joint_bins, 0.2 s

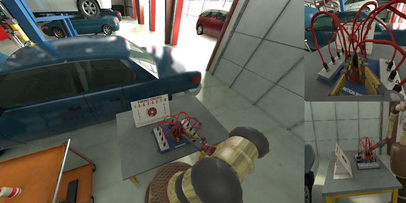R joints 76 1 87 80 79 75 13, 364 -246 163, 88 36 -30, 37 -93 -1, 17. Torso joints 388. Base. Camera 50 161 1014, 66 -22 -71, -32 -95 0

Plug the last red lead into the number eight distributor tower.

128 144 121 126 130 127 120 0 129 128 128 128
